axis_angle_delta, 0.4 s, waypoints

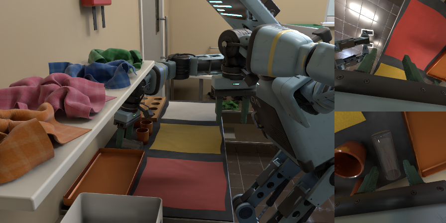R 641 37 27, 19 -1 -98, 48 87 9, 57. L 345 292 188, 0 1 -100, 100 -9 0, 59. Base. Camera 645 1041 498, -15 -93 -34, -99 16 -1

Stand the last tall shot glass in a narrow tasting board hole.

right position: 0.1 0.0 -0.5; rotation: 0.25 -0.94 0.22 0.1
left position: 0.0 0.0 0.0
base: 0.0 0.0 0.0
